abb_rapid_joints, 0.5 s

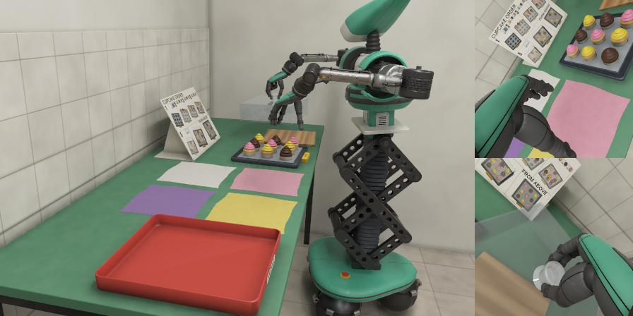R joints 48 93 -40 130 67 -63 46, 439 -330 221, 1 -1 -100, 100 -4 1, 20, tips 15 24 124, 24 61 126, 6 59 126, -10 43 56, -22 42 51. L joints 83 101 -74 116 114 -62 -35, 396 370 234, -1 1 -100, -70 72 1, 96, tips 15 12 123, 21 -106 124, 4 -106 125, -13 -107 122, -28 -104 102. Torso joints 277. Base. Camera 490 1905 585, 6 -95 -30, -100 -7 2
T_ROB_R: MoveAbsJ [47.9,93.4,-40.3,129.6,67.2,-62.6,46.0], vmax, fine, tool0;
T_ROB_R: g_MoveTo 20.4;
T_ROB_R: Set_thumb [15.2,24.3,124.2];
T_ROB_R: Set_index [23.5,60.8,126.2];
T_ROB_R: Set_middle [5.9,58.8,125.7];
T_ROB_R: Set_ring [-10.5,43.1,55.6];
T_ROB_R: Set_little [-22.1,42.0,50.5];
T_ROB_L: MoveAbsJ [82.9,100.9,-73.6,115.9,113.9,-61.7,-35.0], vmax, fine, tool0;
T_ROB_L: g_MoveTo 96.0;
T_ROB_L: Set_thumb [15.1,12.0,123.1];
T_ROB_L: Set_index [21.1,-105.7,124.2];
T_ROB_L: Set_middle [4.0,-106.3,125.3];
T_ROB_L: Set_ring [-12.5,-106.8,121.6];
T_ROB_L: Set_little [-28.1,-104.4,102.2];
Set_torso [277.1];
Set_base [0.0,0.0,0.0];

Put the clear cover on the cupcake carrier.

T_ROB_R: MoveAbsJ [49.5,79.9,-39.1,134.4,59.3,-75.7,52.2], vmax, fine, tool0;
T_ROB_R: g_MoveTo 5.8;
T_ROB_R: Set_thumb [17.6,43.3,119.2];
T_ROB_R: Set_index [21.0,45.5,121.0];
T_ROB_R: Set_middle [5.7,52.8,123.3];
T_ROB_R: Set_ring [-10.7,43.4,55.4];
T_ROB_R: Set_little [-21.7,41.9,50.5];
T_ROB_L: MoveAbsJ [82.9,100.9,-73.7,115.9,113.9,-61.7,-35.1], vmax, fine, tool0;
Set_base [-0.1,0.1,0.0];
